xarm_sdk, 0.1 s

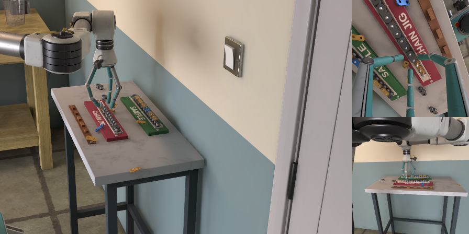R 520 -175 45, 0 0 -100, -44 90 0, 40, tips 0 -26 199, 23 14 199, -23 13 199. Base. Camera 12 -1834 756, 39 83 -40, 91 -41 3
arm.set_servo_cartesian([520.4, -174.7, 45.3, 179.8, 0.0, -154.0])
arm.set_gripper_position(194)
arm.move_thumb(0.0, -26.2, 199.0)
arm.move_index(23.1, 13.6, 199.3)
arm.move_middle(-22.6, 12.8, 199.4)
base.move(0.0, 0.0, 0.0)

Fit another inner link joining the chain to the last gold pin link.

arm.set_servo_cartesian([532.5, -137.4, 60.2, 179.8, 0.0, -151.8])
arm.set_gripper_position(196)
arm.move_thumb(0.0, -25.9, 198.9)
arm.move_index(22.8, 13.0, 199.4)
arm.move_middle(-22.9, 12.9, 199.3)
